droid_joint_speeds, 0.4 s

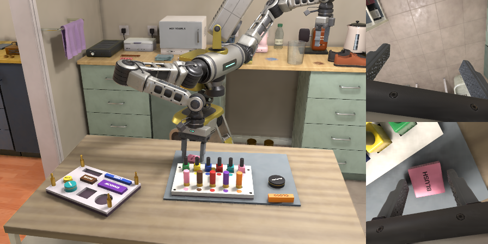R joints 57 115 -73 137 -101 74 105, 226 -442 31, 4 -18 -98, -98 -22 0, 62. L joints -11 131 25 84 130 -102 12, 381 398 326, 0 0 -100, 0 100 0, 110. Torso joints 390. Base. Camera 964 -1427 738, -57 71 -42, 79 61 -2

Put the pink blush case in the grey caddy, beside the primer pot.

[0.01, 0.02, -0.02, 0.01, -0.01, -0.03, 0.00, 0.61, 0.00, 0.00, 0.00, 0.00, 0.00, 0.00, 0.00, 0.00, 0.000, 0.000, 0.000, 0.000]
